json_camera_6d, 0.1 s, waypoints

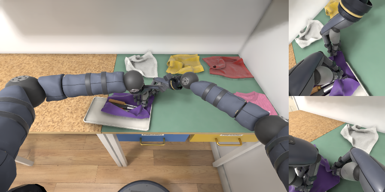R 29 -11 727, -55 68 49, -38 -72 57, 0, tips 14 44 125, 22 54 127, 4 53 127, -13 47 122, -27 49 109. L -1 39 668, 0 78 63, -20 62 -76, 0, tips 15 -44 125, 24 -50 126, 3 -50 127, -13 -47 121, -28 -49 109. Base. Head 5 52. Camera 1401, 0 -62 -79
{"right": {"position": [0.029, -0.011, 0.727], "rotation": [-0.741, -0.130, -0.658, -0.382, -0.725, 0.573], "gripper": 0.000, "thumb": [0.014, 0.044, 0.125], "index": [0.022, 0.054, 0.127], "middle": [0.004, 0.053, 0.127], "ring": [-0.013, 0.047, 0.122], "little": [-0.027, 0.049, 0.109]}, "left": {"position": [-0.001, 0.039, 0.668], "rotation": [0.980, 0.121, -0.155, -0.197, 0.617, -0.762], "gripper": 0.000, "thumb": [0.015, -0.044, 0.125], "index": [0.024, -0.050, 0.126], "middle": [0.003, -0.050, 0.127], "ring": [-0.013, -0.047, 0.121], "little": [-0.028, -0.049, 0.109]}, "base": [0.000, 0.000, 0.000], "head": [0.086, 0.906]}

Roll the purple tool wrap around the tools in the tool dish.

{"right": {"position": [0.029, -0.012, 0.727], "rotation": [-0.741, -0.130, -0.658, -0.382, -0.725, 0.573], "gripper": 0.000, "thumb": [0.017, 0.069, 0.115], "index": [0.020, 0.037, 0.120], "middle": [0.005, 0.045, 0.123], "ring": [-0.013, 0.047, 0.122], "little": [-0.027, 0.049, 0.109]}, "left": {"position": [0.001, 0.035, 0.666], "rotation": [0.979, 0.101, -0.176, -0.200, 0.641, -0.741], "gripper": 0.001, "thumb": [0.017, -0.068, 0.115], "index": [0.020, -0.037, 0.120], "middle": [0.005, -0.041, 0.123], "ring": [-0.013, -0.047, 0.121], "little": [-0.028, -0.049, 0.109]}, "base": [0.000, 0.000, 0.000], "head": [0.075, 0.899]}
